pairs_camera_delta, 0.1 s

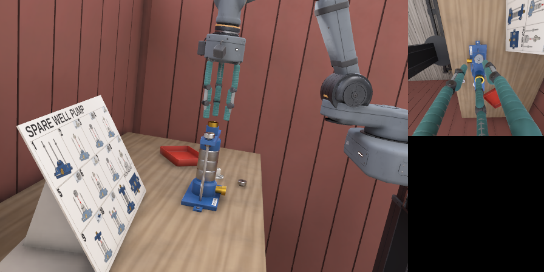R 33 -61 929, -12 97 23, -84 2 -54, 46. Base. Camera 410, 13 -96 -23

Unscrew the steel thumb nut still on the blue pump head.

position x=-13 y=+22 z=-10 rotation rx=-0.7 ry=+3.2 rz=+1.2
